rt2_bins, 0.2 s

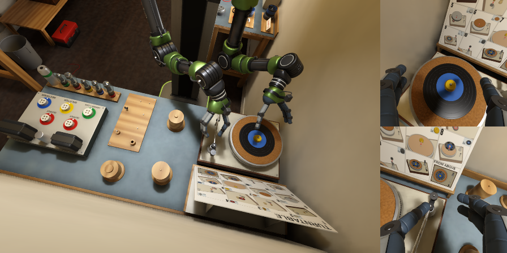R 569 210 220, 73 4 -68, 30 -92 27, 47, tips 0 -32 145, 12 32 146, -12 31 147. L 471 453 237, 70 31 -64, 41 -91 0, 126, tips 0 74 146, 12 -72 147, -12 -73 147. Base. Camera 862 110 889, -41 0 -91, -19 98 9

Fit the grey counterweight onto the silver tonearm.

1 128 128 128 128 128 128 160 128 128 128 128 128 128 128 128 128 128 128 128 128 128 128 1 128 128 128 128 128 128 128 128 128 128 128 128
